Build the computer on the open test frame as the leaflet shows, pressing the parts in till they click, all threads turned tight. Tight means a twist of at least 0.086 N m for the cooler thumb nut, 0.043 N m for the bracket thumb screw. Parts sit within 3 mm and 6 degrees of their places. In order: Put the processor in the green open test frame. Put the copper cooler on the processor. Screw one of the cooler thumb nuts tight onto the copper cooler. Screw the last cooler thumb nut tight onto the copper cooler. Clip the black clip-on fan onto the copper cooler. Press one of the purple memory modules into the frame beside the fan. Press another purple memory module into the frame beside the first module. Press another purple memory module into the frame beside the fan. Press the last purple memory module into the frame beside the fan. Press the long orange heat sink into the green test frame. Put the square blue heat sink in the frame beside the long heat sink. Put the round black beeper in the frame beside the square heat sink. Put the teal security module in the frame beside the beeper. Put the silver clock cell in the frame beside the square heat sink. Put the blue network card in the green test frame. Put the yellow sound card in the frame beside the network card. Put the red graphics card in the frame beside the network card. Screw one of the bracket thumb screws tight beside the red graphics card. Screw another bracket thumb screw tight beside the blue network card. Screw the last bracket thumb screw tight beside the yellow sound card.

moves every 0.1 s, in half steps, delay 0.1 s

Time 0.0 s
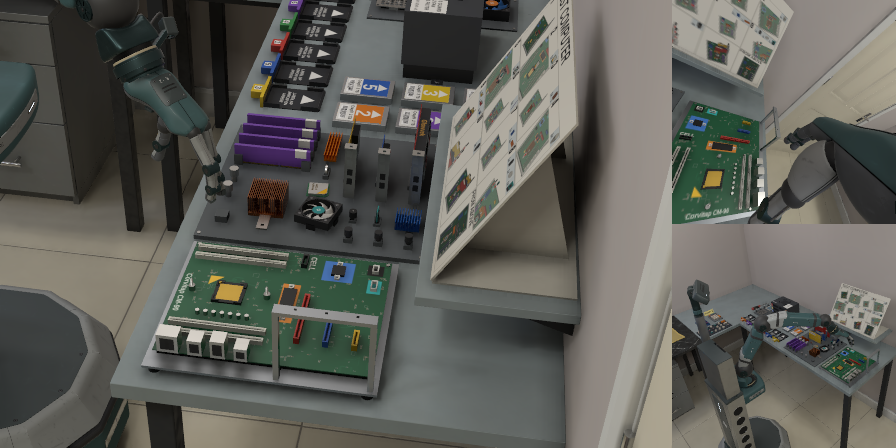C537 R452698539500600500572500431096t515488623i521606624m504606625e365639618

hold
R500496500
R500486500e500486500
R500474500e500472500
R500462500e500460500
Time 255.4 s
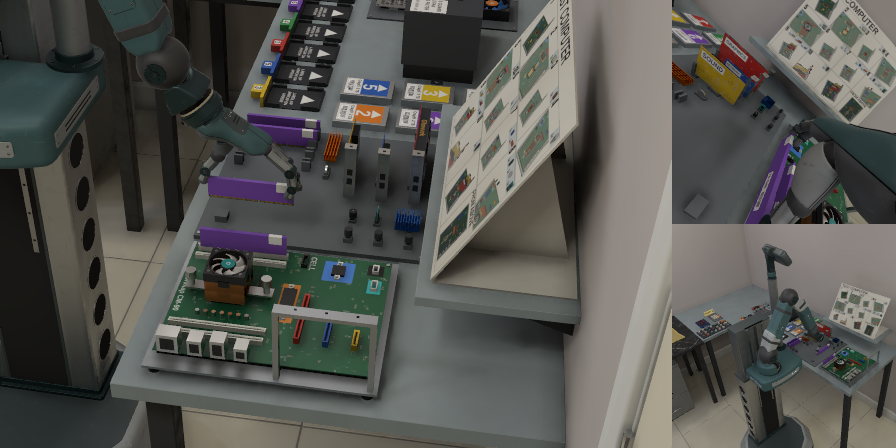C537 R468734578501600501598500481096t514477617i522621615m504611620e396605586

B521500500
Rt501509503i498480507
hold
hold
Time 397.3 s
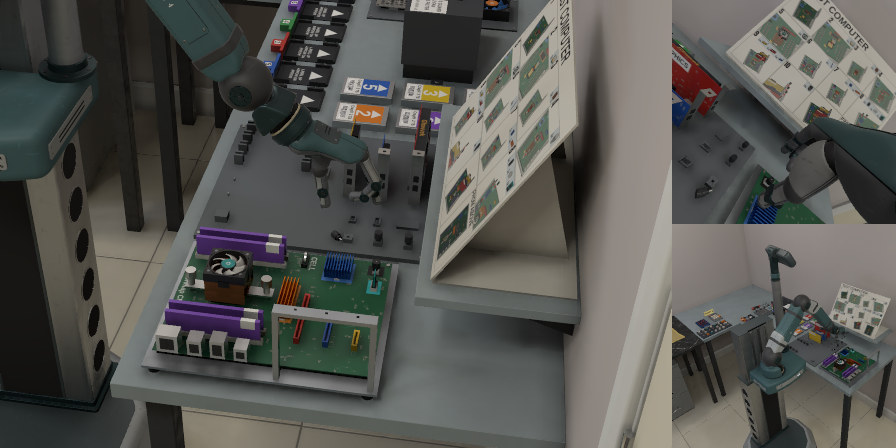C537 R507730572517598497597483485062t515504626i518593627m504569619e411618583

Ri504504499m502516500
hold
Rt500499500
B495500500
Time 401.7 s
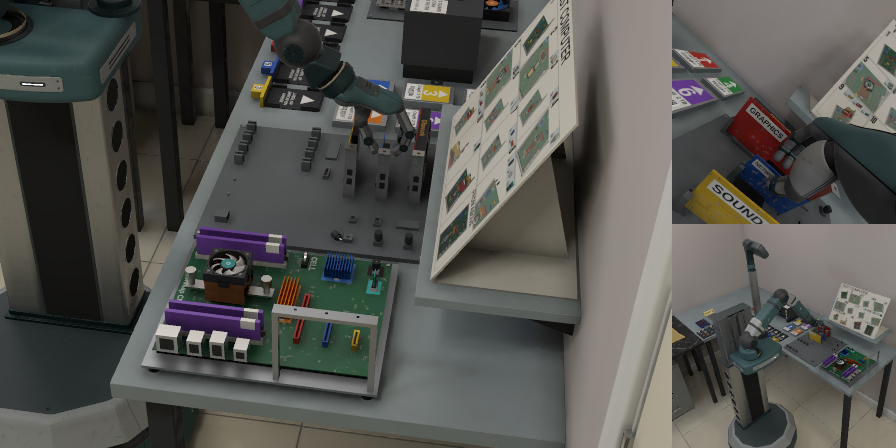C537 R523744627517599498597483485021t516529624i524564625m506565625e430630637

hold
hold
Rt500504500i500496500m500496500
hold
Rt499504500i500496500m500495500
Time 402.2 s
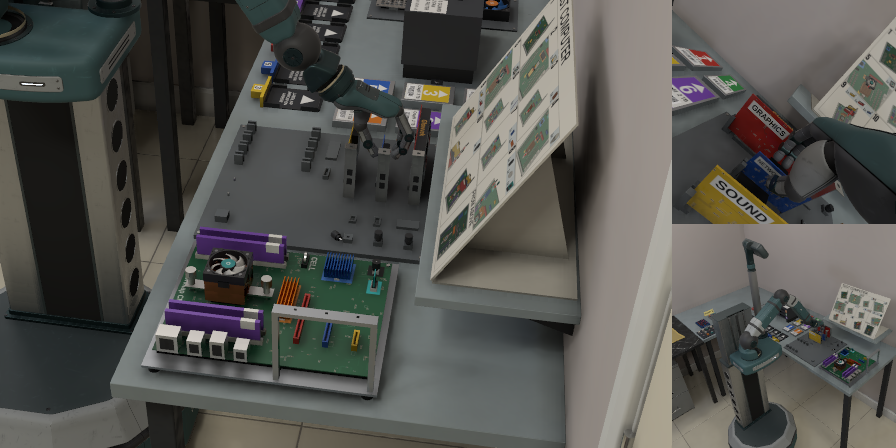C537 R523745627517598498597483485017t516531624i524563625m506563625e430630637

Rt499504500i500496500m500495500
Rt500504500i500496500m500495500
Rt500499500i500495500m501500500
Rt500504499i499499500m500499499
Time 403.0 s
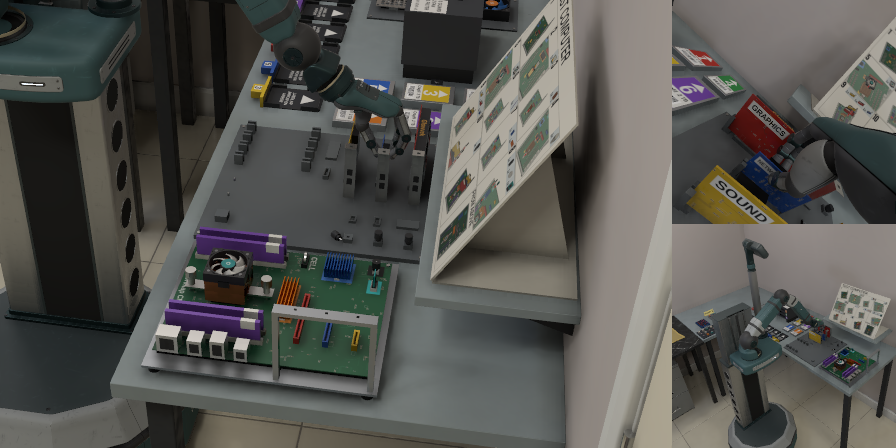C537 R523745627517598498597483485008t515535624i524558625m506558625e430630637

Rm500492497
hold
hold
R500488500
R498472501
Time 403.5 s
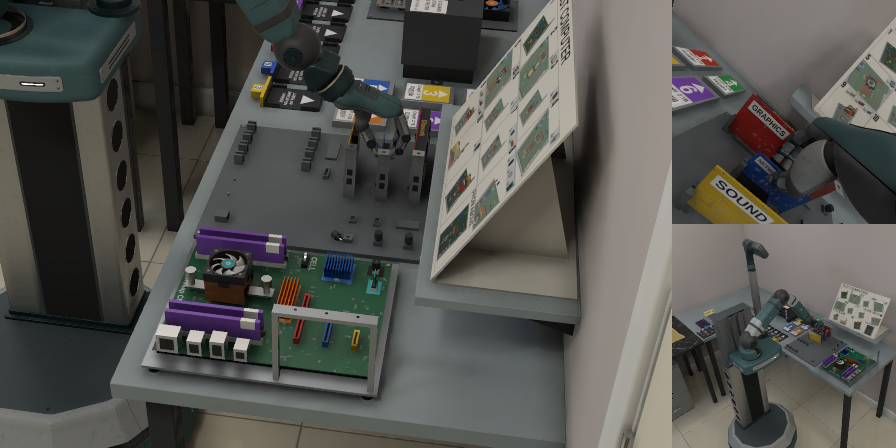C537 R523745627517598498597483485008t515535624i524558625m507558625e430630637

R493444498
R486422494499500502500
R481404491
R478400490497500503500
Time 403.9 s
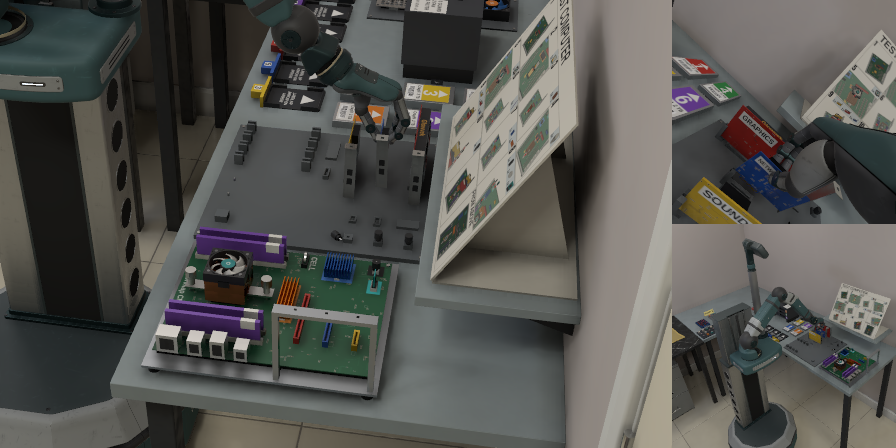C537 R521732626516599497597483485008t515535624i524558625m507558625e422620638

R480408489
R484422490499500502500
R488444493499500504500
R493462496
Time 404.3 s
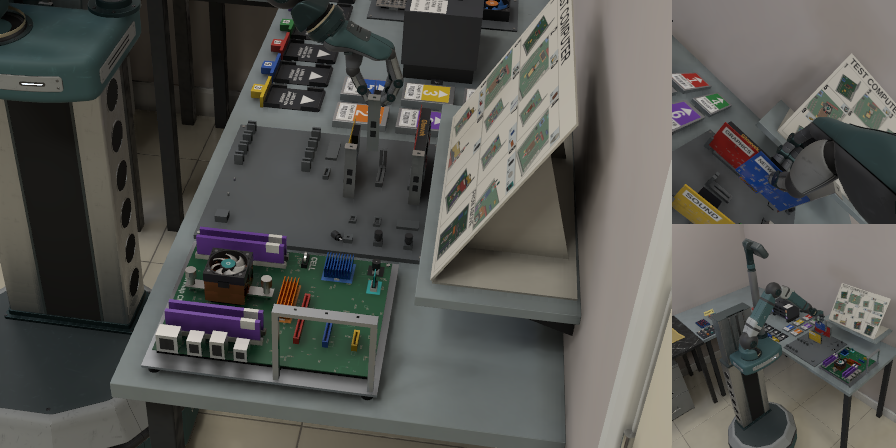C537 R518716624515599496598484485008t515535624i524558625m507558625e414612638

R495480497
hold
hold
R500500500
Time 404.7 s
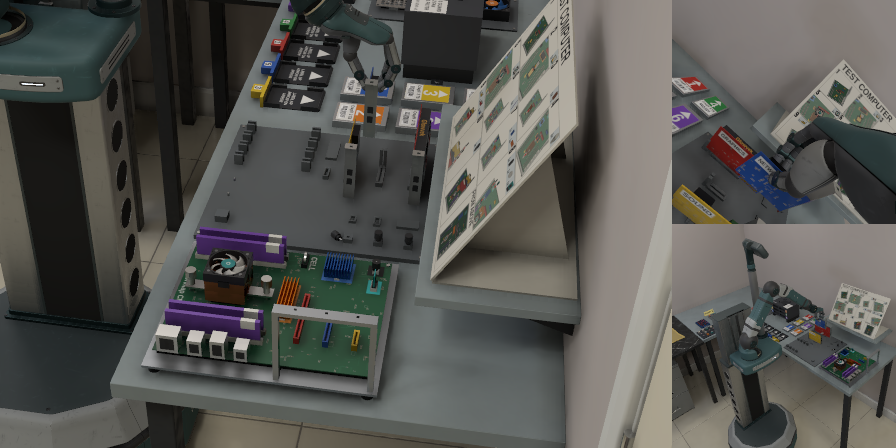C537 R516711624514599496598486485008t515535624i524558625m507558625e411609639

hold
B506500500
B515500500
B527500500
B538500499
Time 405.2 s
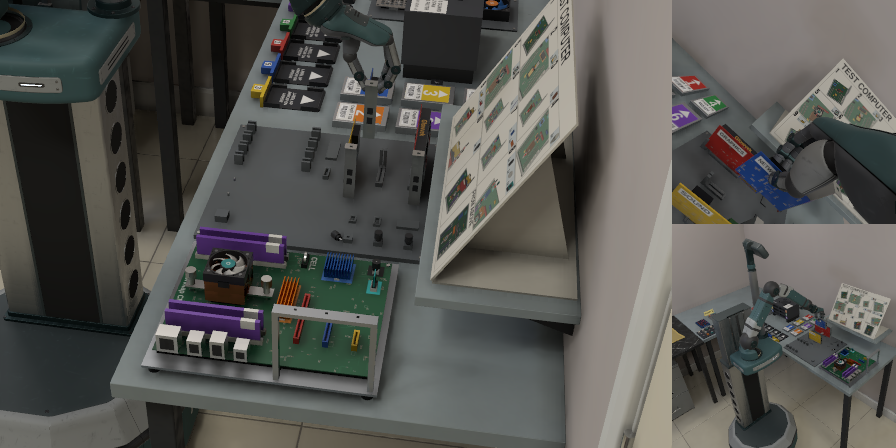C537 R516711622514599495598486485008t515535624i524558625m507558625e411610636

B548500499
B556500499
B562500500
B567500499
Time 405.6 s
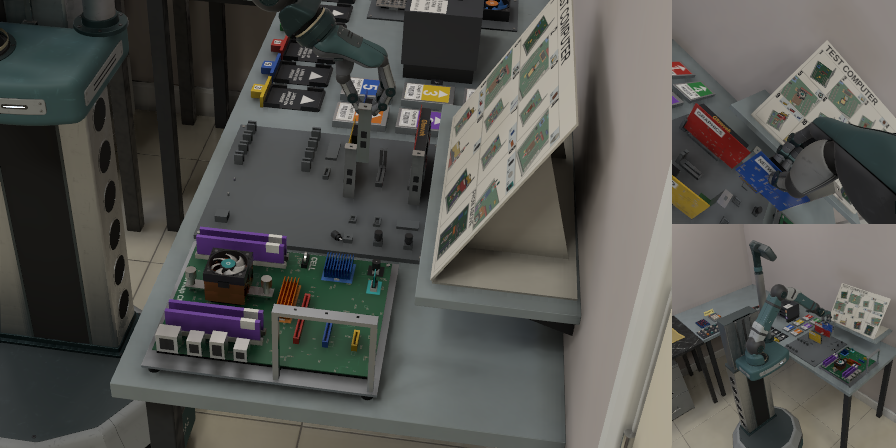C537 R513711603514599496598486485008t515535624i524558625m507558625e408610618

B570500499
B570500499
B569500499
B566500499
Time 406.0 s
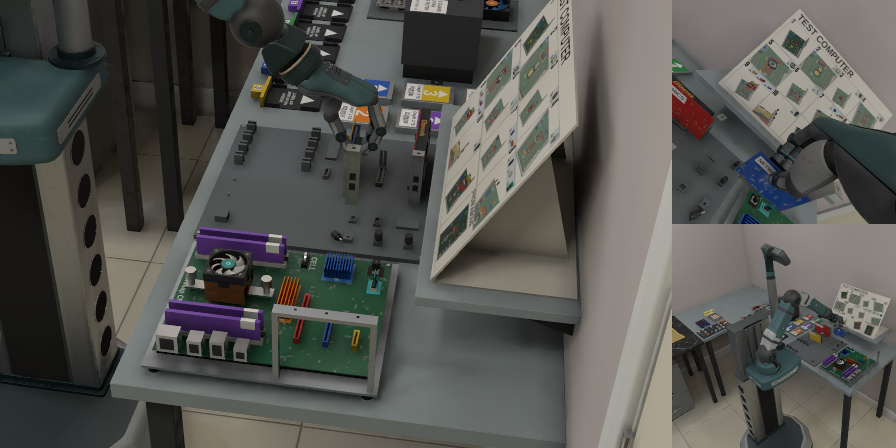C537 R508711574514599496598486485008t515535624i524558625m507558625e403610590

B562500499
B555500499
B547500499
B537500500
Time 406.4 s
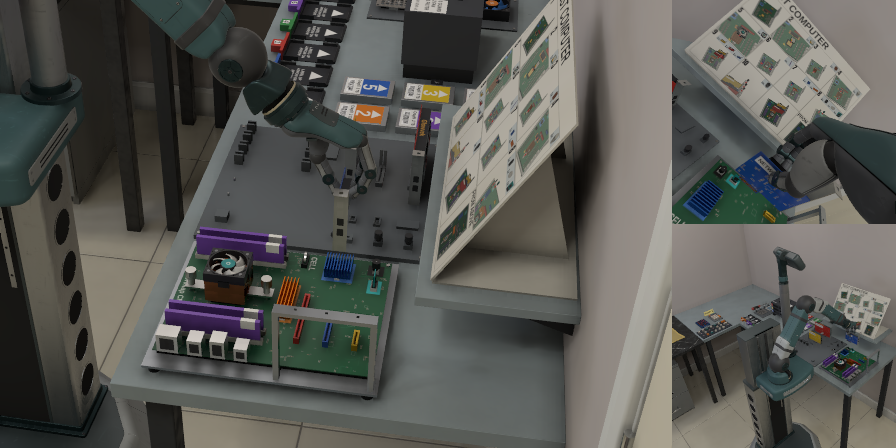C537 R504711548514599496598486484008t515535624i524558625m507558625e399610564

B526500500
B515500500
hold
hold
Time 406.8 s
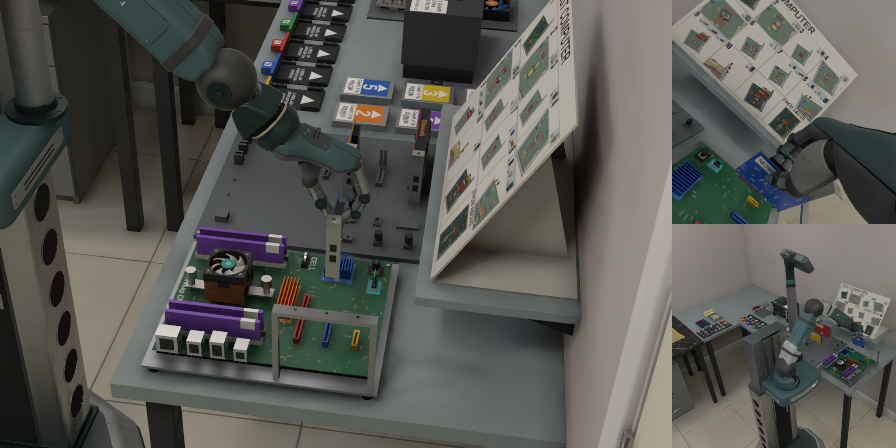C537 R502711536514599496598486484008t515535624i524558625m507558625e397610552

hold
hold
hold
R496510482496500501500
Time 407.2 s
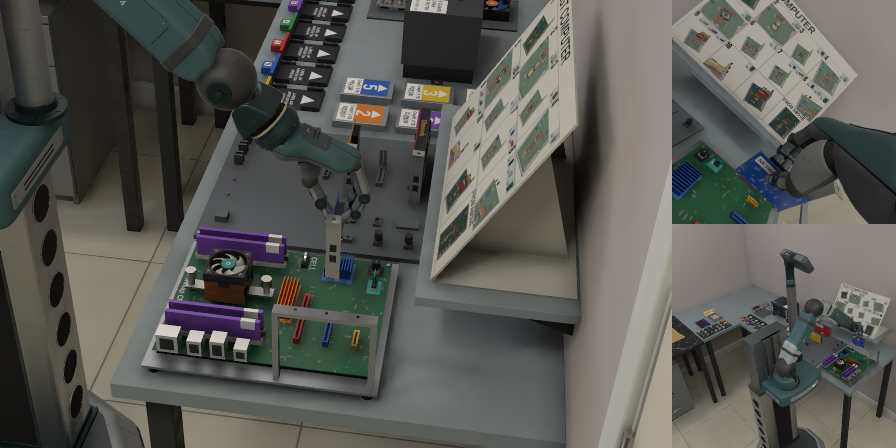C537 R502711536514599496598486484008t515535624i524558625m507558625e397610552

R494522462494500502500
R491536444492502501500
R491548440490500501500
R493564458
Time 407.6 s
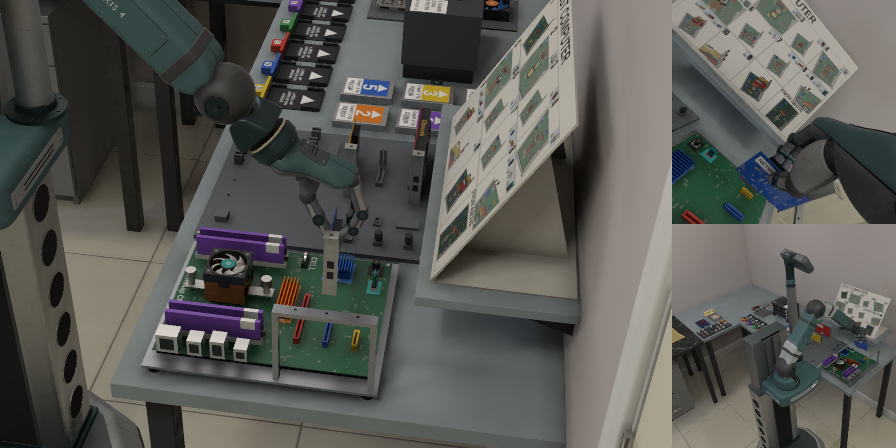C537 R501715530513599492598486484008t515535624i524558625m507558625e398611550

R497572484
R499570496
R497560499
R499544496m499492496
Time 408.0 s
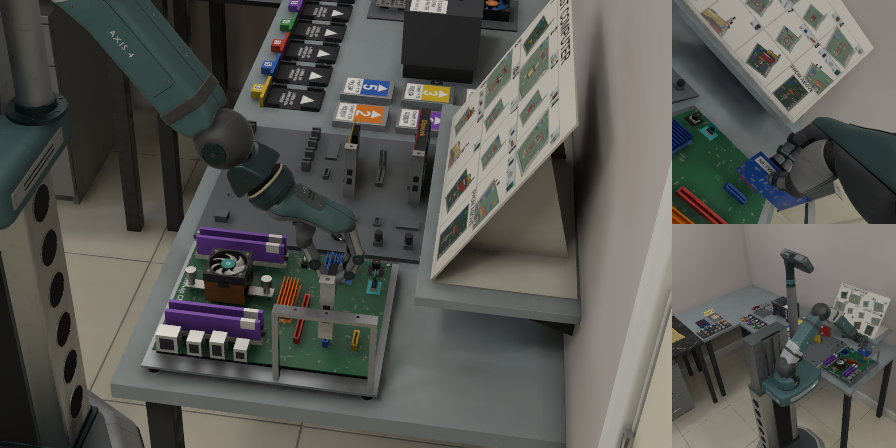C537 R500730524512599489598486485008t515535624i524558625m507558625e406620546

R499528496500500500500
R499514498
hold
hold
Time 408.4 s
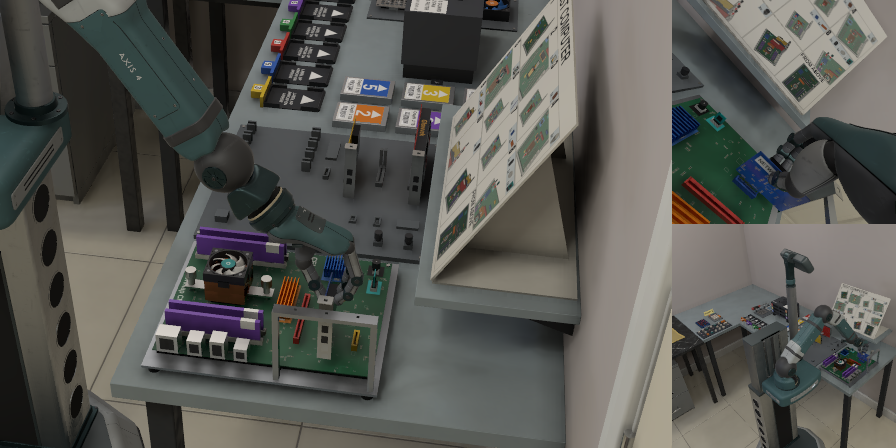C537 R500736524512599489598486485008t515535624i524558625m506558625e408622545

hold
R499500498499500498500
R499502496
R499506496
R499508498
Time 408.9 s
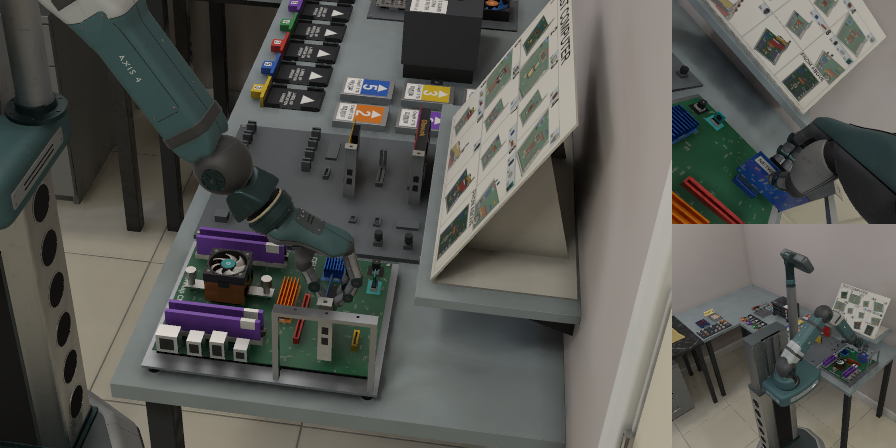C537 R500736524513598488598485485008t515535624i524558625m506558625e408622545

R500508500
R500508500
hold
Rt500514495
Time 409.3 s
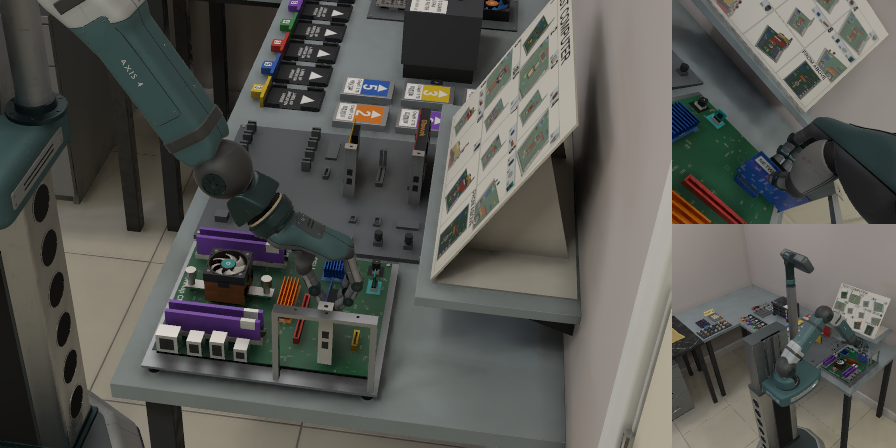C537 R500738523513598488598485485008t515535624i524558625m506558625e409623545

R500502500
hold
Rt501519493i498491497m499490495
R499504498498498501500t503531486i497485494m499484491
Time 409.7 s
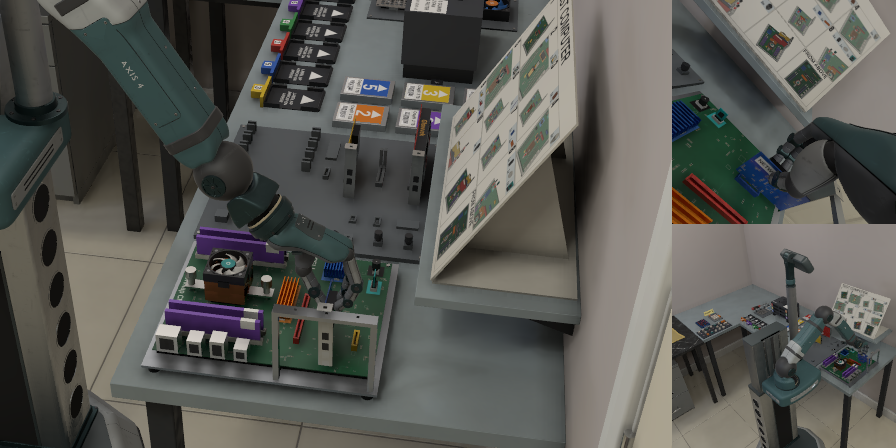C537 R500738523513598488598485485008t515535624i524558625m506558625e409623545

R499510498t505540478i496480491m499480488
R497514499
R498516501m498479488
R497520499
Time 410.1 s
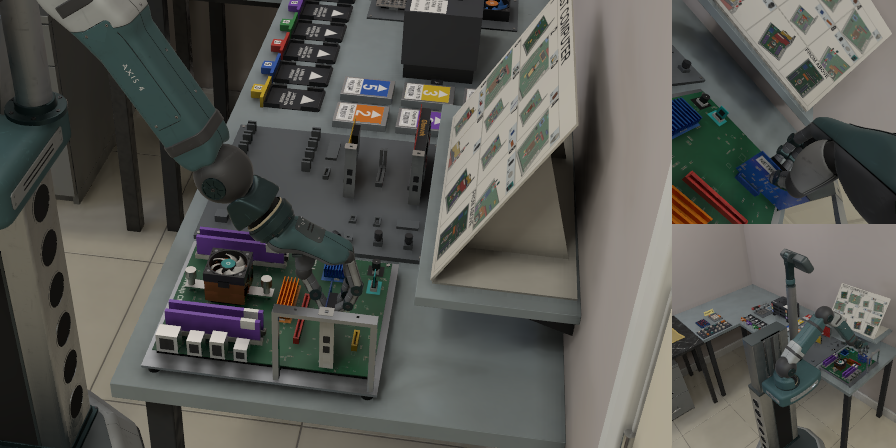C537 R500739523513598488598485486006t514536623i524557625m505558625e410624545

R497526499
R496530499
R496534499t507540478m500480489
R496536499
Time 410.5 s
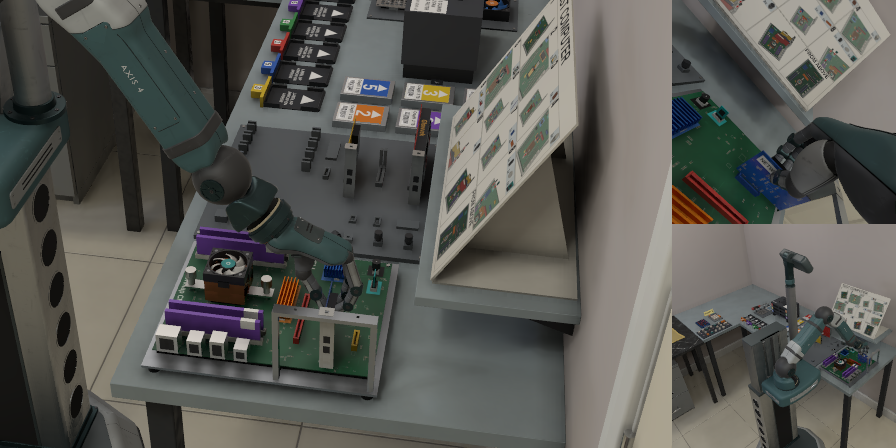C537 R500740523514598487598484486006t514537623i524557625m505558625e410624545

R496534499
hold
hold
R497520499t503522491i498489496m501489495
R497508499t499500500i500499500m500499500
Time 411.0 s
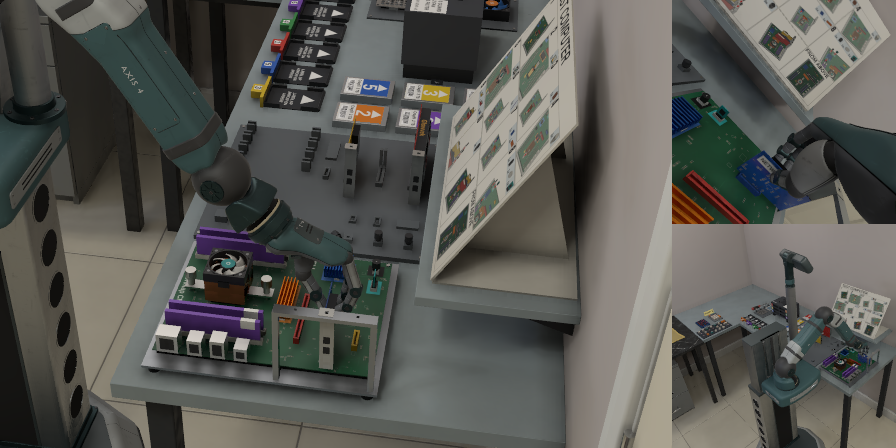C537 R500740523514598487598484486006t514537623i524558625m504558625e410625544

R500502500t500498500i500502500m500502500
R500498500t500496500i500504500m499504500
R498496501t501493500i500506500m500506500
R499492498t501493500i500506500m501506500
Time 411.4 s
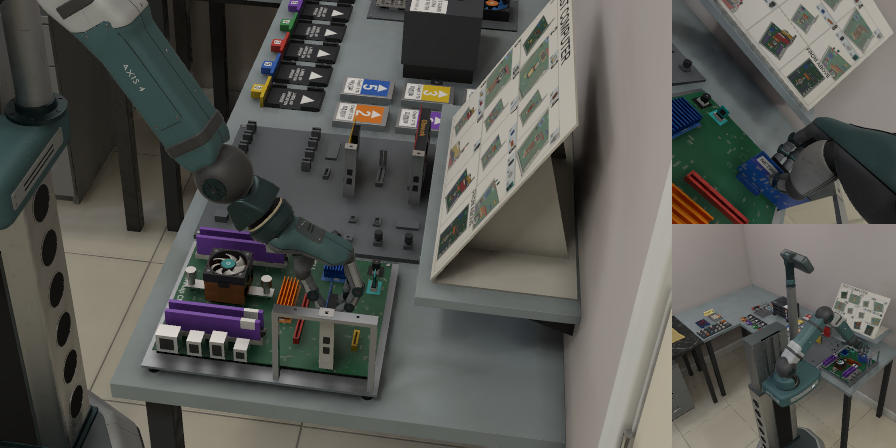C537 R500739523513598488598485486016t514532624i524562625m504563625e410624545

R500478500t501496500i500503500m502503500
R497460505t501499501
R486454536505500503500
R477458568512500505500
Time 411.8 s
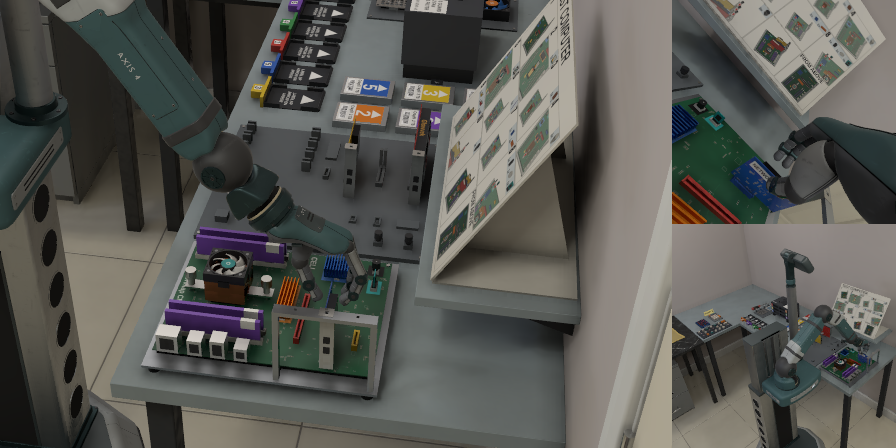C537 R499733526512599489598486486023t515528624i524565625m506566625e406619546

R475466579515500508500
R477472572513500508500m501500500
R481480554510500505500
R489486537506500505500
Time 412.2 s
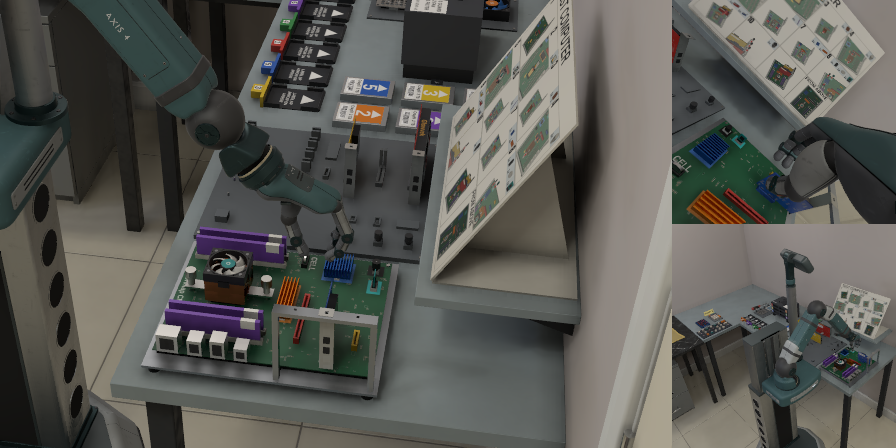C537 R494727540508600498598492484022t515528625i524565625m507566625e401613552

R494494521
hold
hold
hold
B498500500
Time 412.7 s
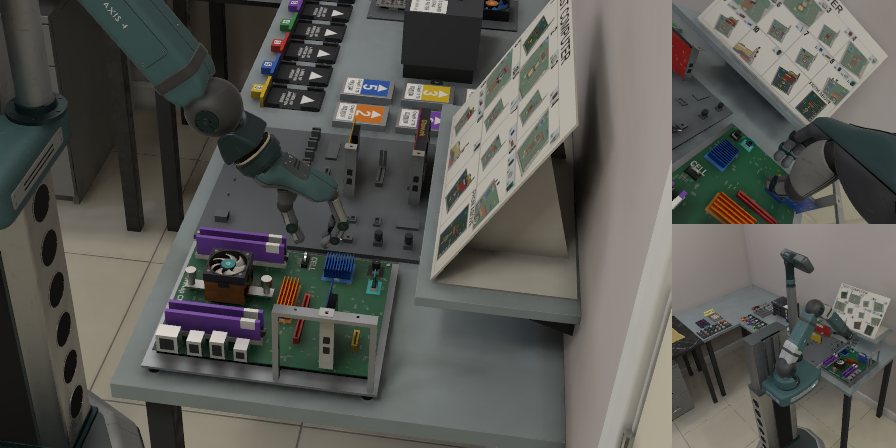C537 R494726543507600499599493485022t515528625i524565625m507566625e400612553

B490500500
B479500500
B467500501
B458500501
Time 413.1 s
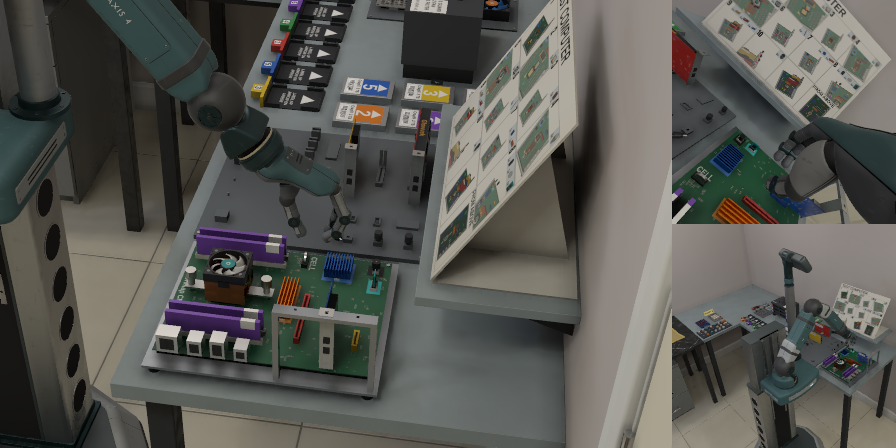C537 R495726548507600499599493485022t515528625i524565625m507566625e401612557

B449500501
B442500501
B436500501
B432500501
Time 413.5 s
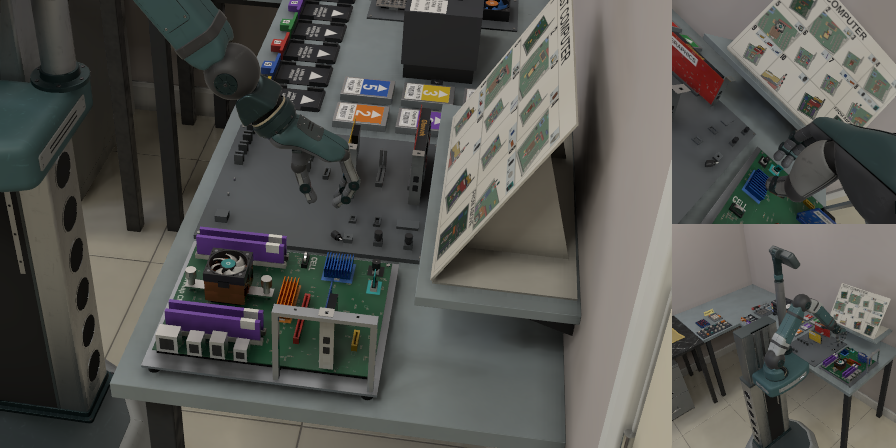C537 R499726573507600499599493485022t515528625i524565625m507566625e405612584

B429500501
B429500502
B431500502
B436500501
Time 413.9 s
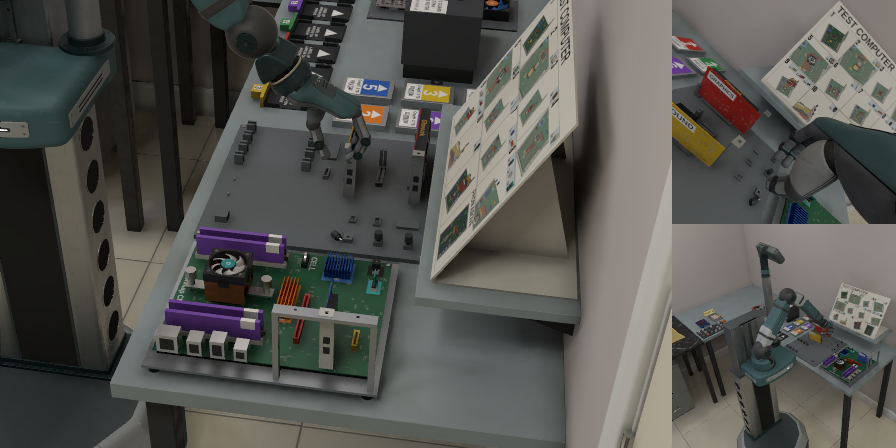C537 R503726599507600499599493485022t515528625i524565625m507566625e409612606

B441500501
B448500501
B457500501
B467500501
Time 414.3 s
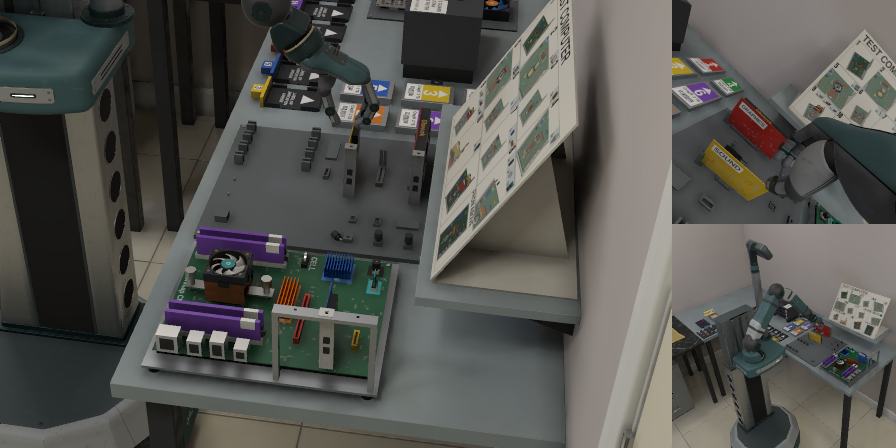C537 R507726623507600499599493486022t515528625i524565625m507566625e413612630

B477500500
B488500500
hold
hold
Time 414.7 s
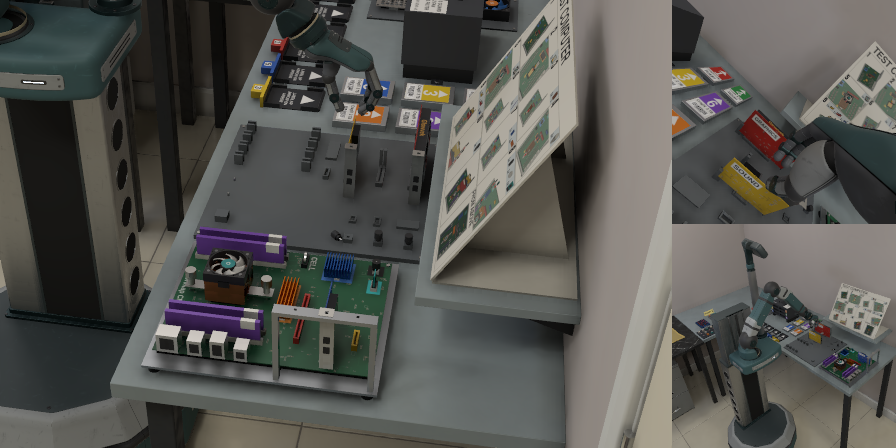C537 R508726632507600499599493486022t515528625i524565625m507566625e415612641

hold
hold
hold
hold
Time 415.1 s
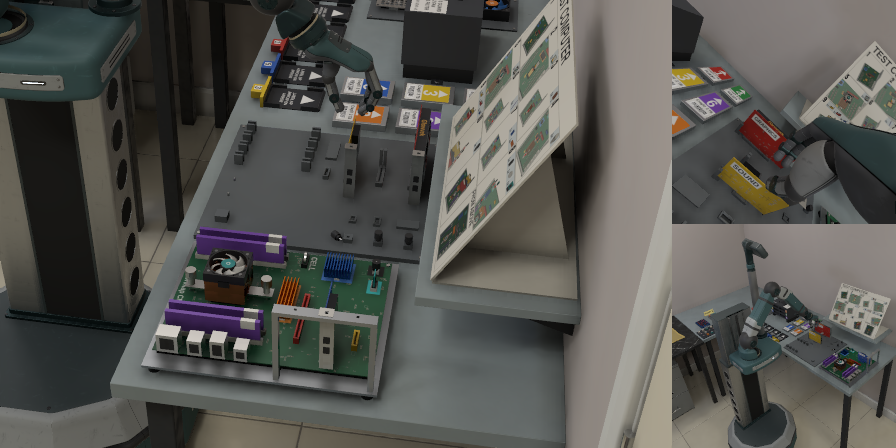C537 R508726631507600499599493486022t515528625i524565625m507566625e415612641

R500520492t500502499
R497542484t500506498i500498499m500498499
R498556480498502501500t500503500i500497500m500497500
R497554482t500503500i500499500m500498500
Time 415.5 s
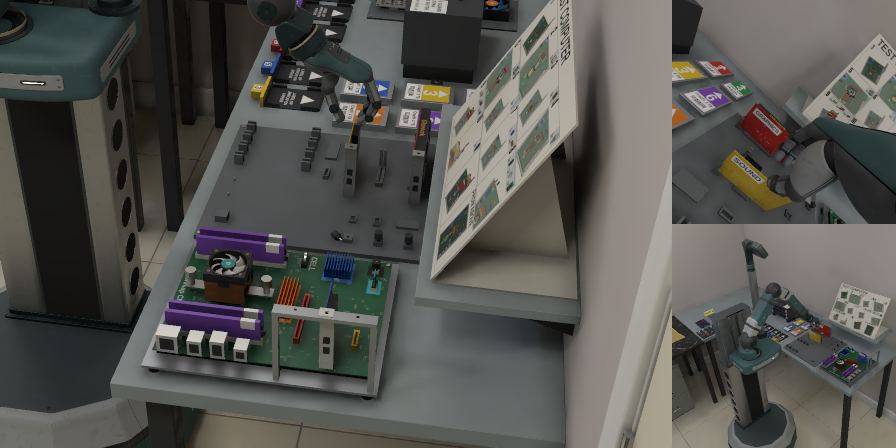C537 R508731629507600498599493485018t515531623i524564625m507565625e417614640

R497544490t501507498i499497499m499497499
R499532496t500498500i500501500m500501500
R499518498t500502500i500499500m500499500
Rt500505499i500497500m500497499
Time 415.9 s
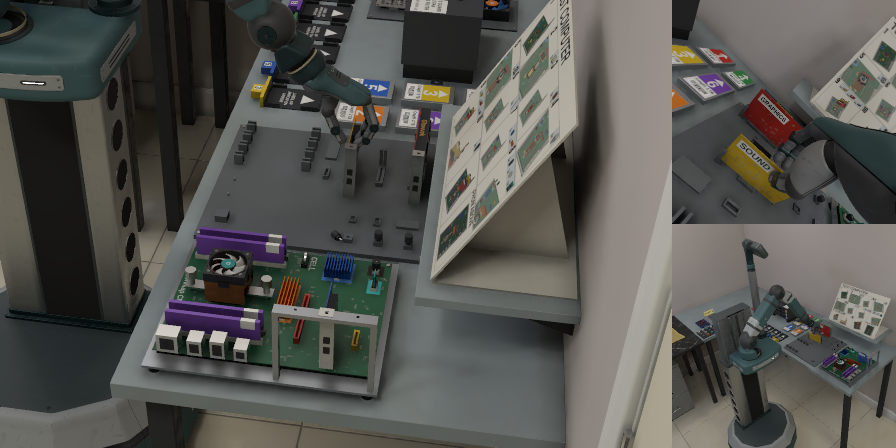C537 R508740627506600498599493485014t516534623i523563625m506563624e421619638

Rt501510497i499495499m500495498
Rt499496501i500501501m500501501
Rt499497502i501498501m500498502
Rt499492503i501498501
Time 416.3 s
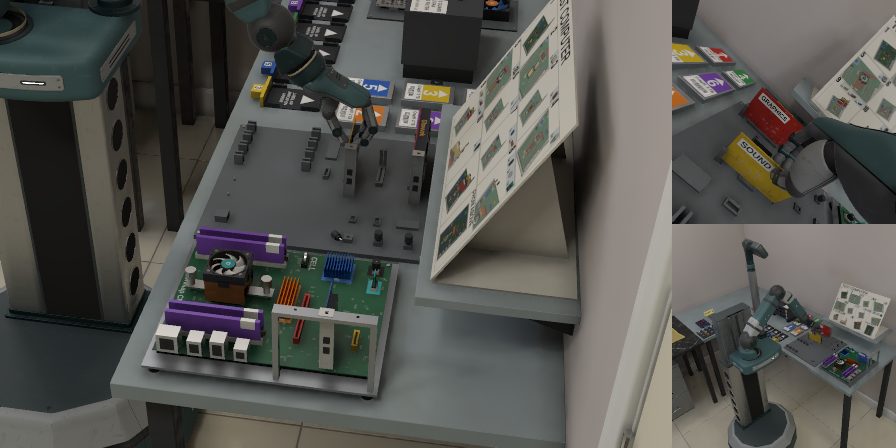C537 R508740627506600498599493485009t516537623i523561625m506561624e422620638

Rt500496501i500495500m500496500
Ri500494500m500495500
Ri500494500m500495500
Ri500494500m500495500
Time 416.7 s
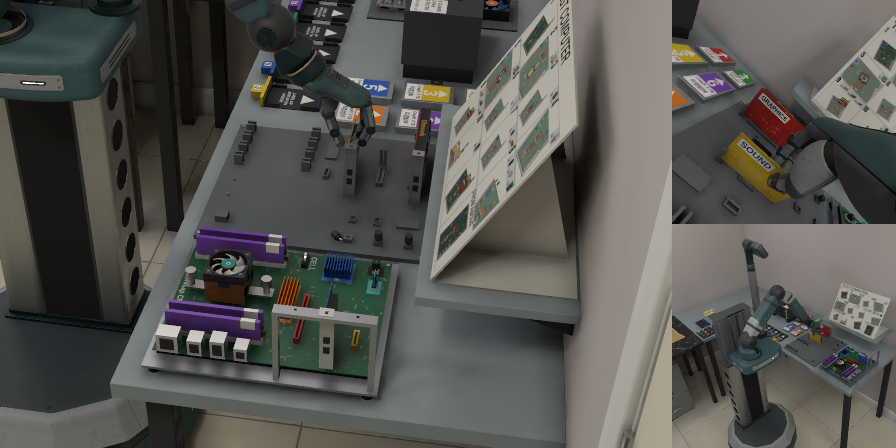C537 R508740627506600498599493485008t515532625i524555626m506556625e422620638

Rt500503499i499498499m500499499
Rt501508498i499497498m500498498
Rt501512497i498495497m500496498
Rt501513496i499495497m499495498
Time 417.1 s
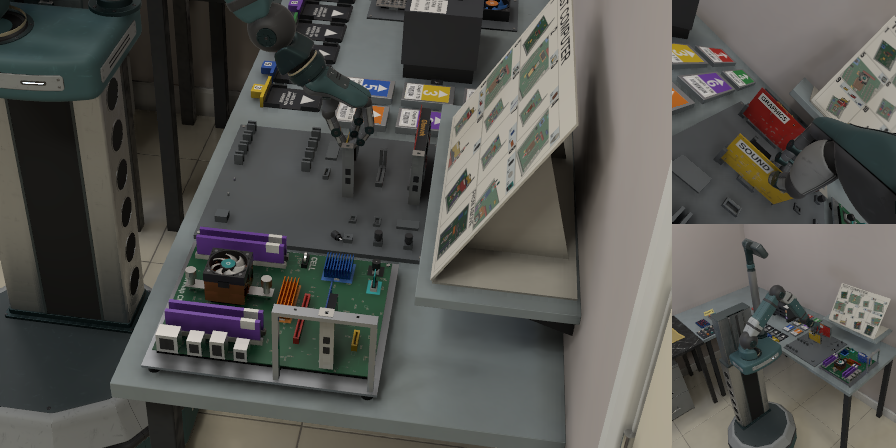C537 R508740627507600498599493485000t516536623i523550625m506552624e422620638

Ri499496497
Rt501511497i499495498m500496499
Ri498494497
R500498500m500496498
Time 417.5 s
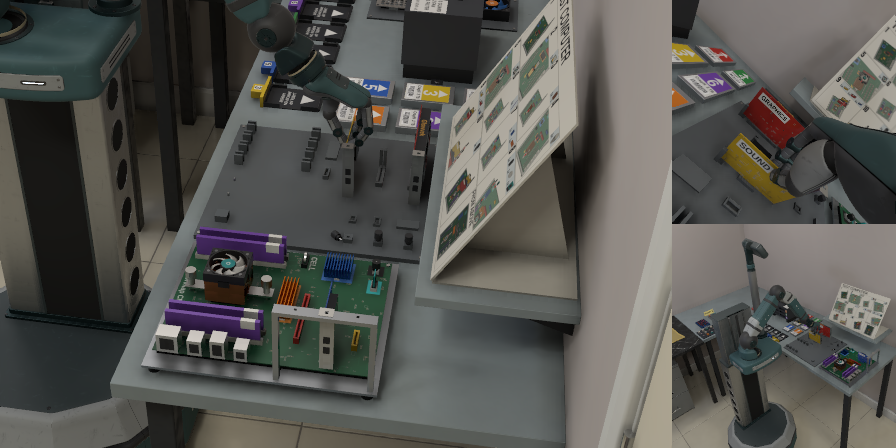C537 R508740627506600498599493485000t516539623i523551626m507551624e422620638

R500486500i498493497
R502470499
R518444497501500496500
R535420491500502494500
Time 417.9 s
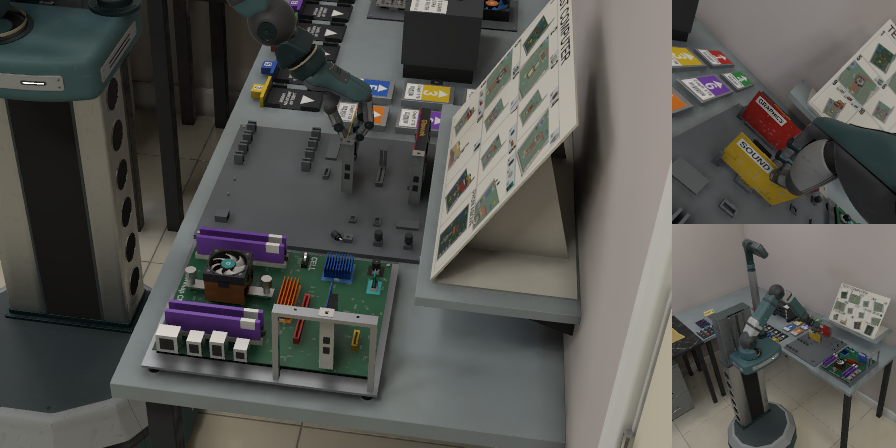C537 R508736627507600498599493485000t516539623i523550625m506551624e421618638

R549406489500502494500
R553402488500502492500
R549410489500502492500
R541422490500502494500
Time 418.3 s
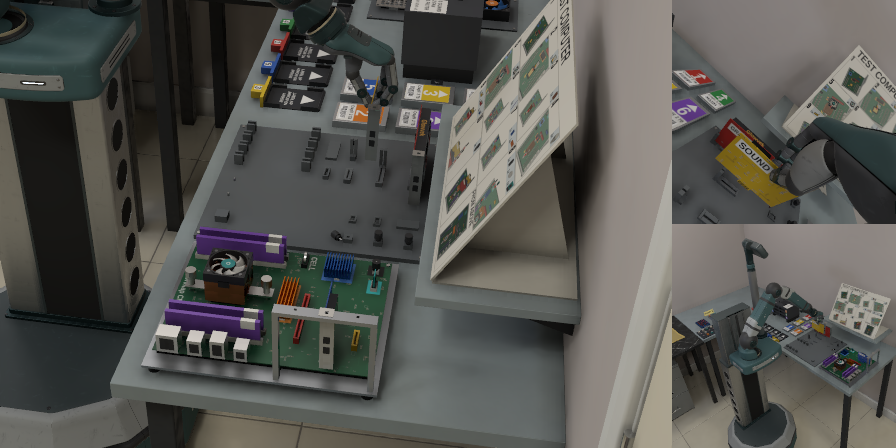C537 R518718625512599497598488483000t516539623i523550625m506551624e416614639

R531442493501502496500
R521462494501502496500
R510482497
hold
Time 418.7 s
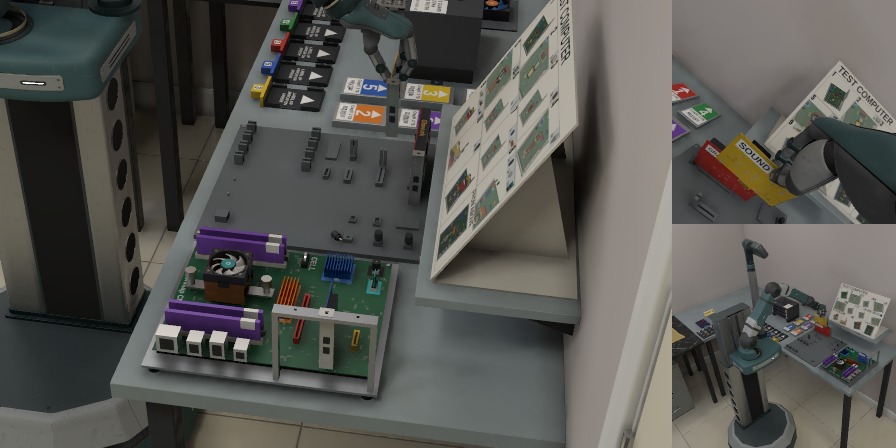C537 R524707623515599498597485482000t516539623i523550625m506551624e414612639

hold
hold
R500498500 B502500500
B509500500
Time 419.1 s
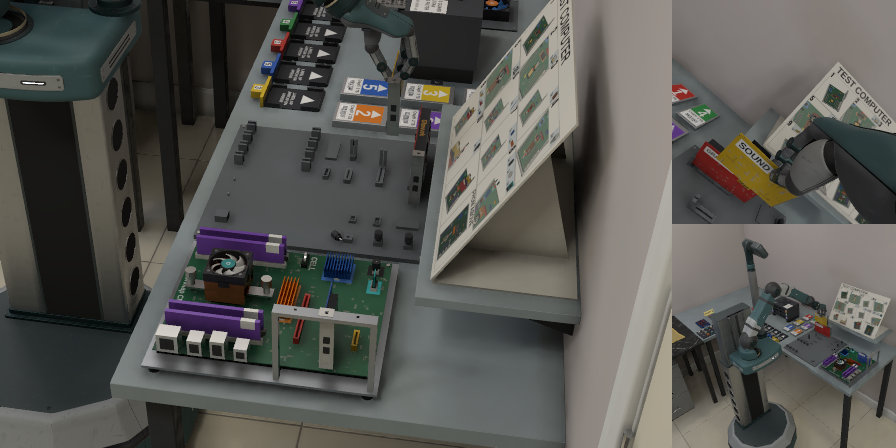C537 R524707623515599498597485482000t516539623i523550625m506551624e414612639

B519500500
Rt500509497m499495497 B530500500
B540500500
B549500499
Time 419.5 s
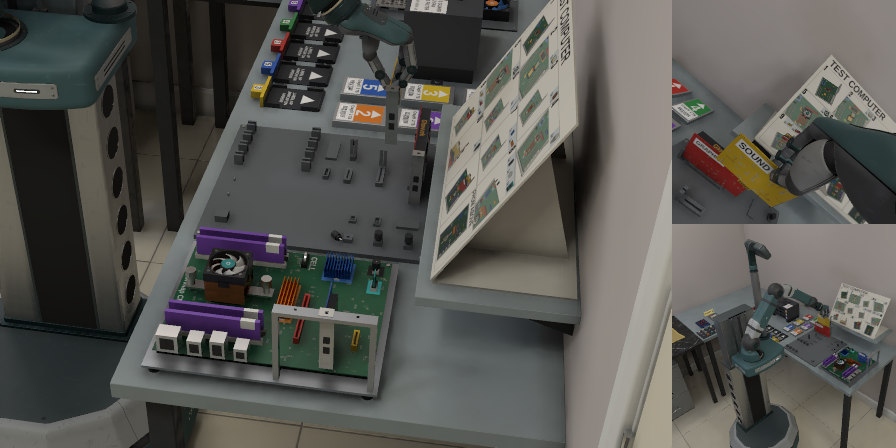C537 R523706614515599498597485482000t515539623i523550625m506551624e413612632

B556500499
B562500499
B567500500
B570500500
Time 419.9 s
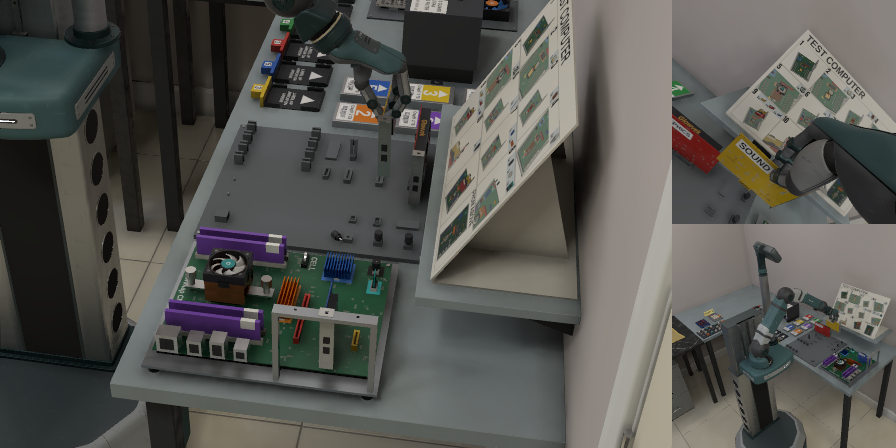C537 R519707591515599498597485482000t515539623i523550625m506551624e409612610

B572500499
B572500499
B571500499
B567500500
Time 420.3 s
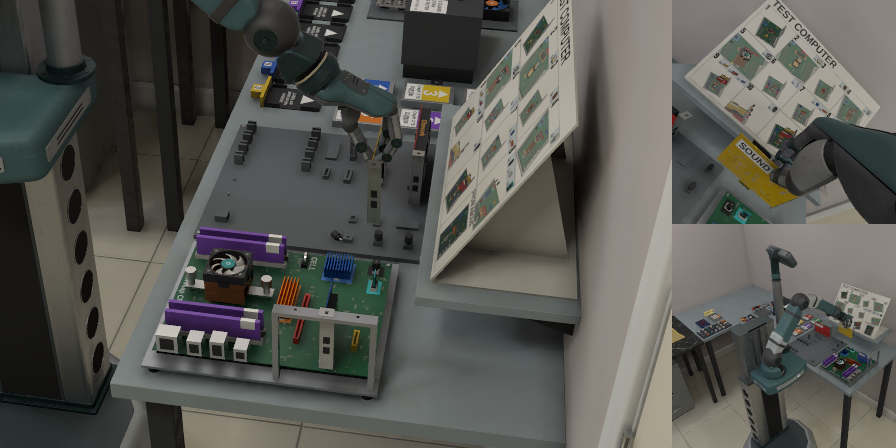C537 R514707557515599498597485482000t515539623i523550625m506551624e404612574

B563500500
B555500500
B548500499
B540500499
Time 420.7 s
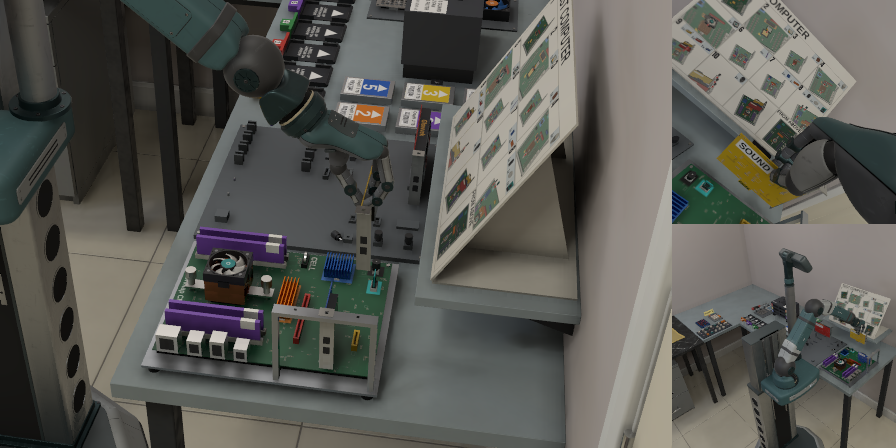C537 R511707536515599498597485482000t515539623i523550625m506551624e401612555

B531500499
B520500500
B509500500
hold
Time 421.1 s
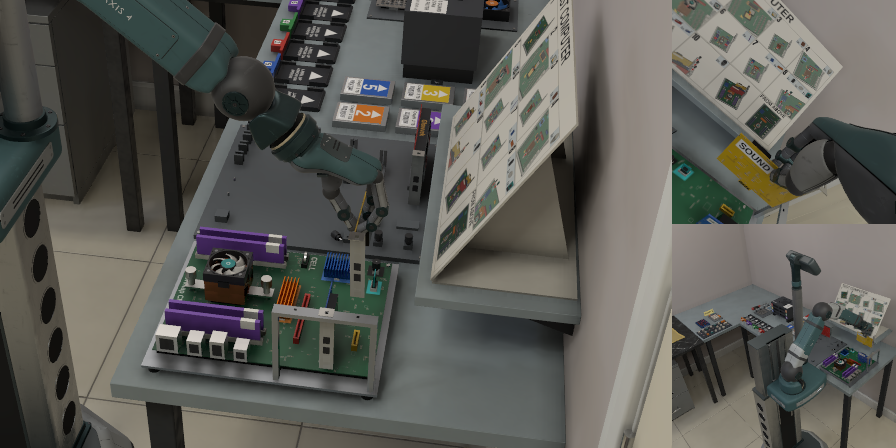C537 R509707524515599498597485481000t515539623i523550625m506551624e398612542

hold
R502520487495498504500 B500500500
R504544474492494507500
R506568477
